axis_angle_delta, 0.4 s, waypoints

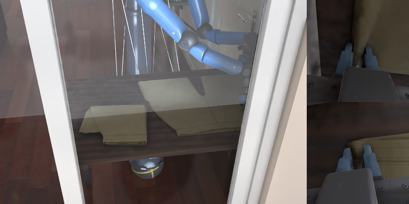R 769 -189 21, 48 -37 -80, -61 -79 0, 24. L 538 163 15, 0 0 -100, -65 -76 0, 22. Base. Camera 1254 -1475 1037, -53 62 -58, 76 65 0

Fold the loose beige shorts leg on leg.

right position: -0.4 -0.4 -0.3; rotation: 0.89 -0.05 -0.44 0.3; gripper: 1.2
left position: -0.3 -0.4 -0.2; rotation: 0.92 0.40 -0.01 0.5; gripper: 1.1
base: 0.0 0.0 0.0
